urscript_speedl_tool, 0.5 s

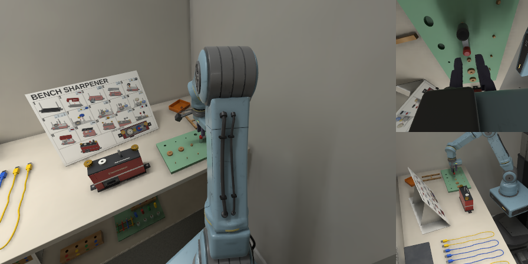R 8 469 582, -1 100 0, 49 1 -87, 23. Base. Camera 550, 0 64 77, 100 0 0

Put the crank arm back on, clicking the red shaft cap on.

speedl(in_tool([0.002, -0.001, 0.073, 0.00, 0.00, 0.00]), a=5)
rq_move(174)
set_base([0.000, 0.000, 0.000])
